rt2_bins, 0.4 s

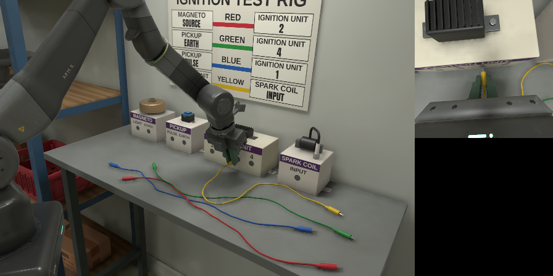R 650 231 50, 33 24 -91, 60 -80 0, 10. Camera 312 -665 496, 26 89 -37, 96 -27 2

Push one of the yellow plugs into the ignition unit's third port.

0 130 130 128 128 128 128 255
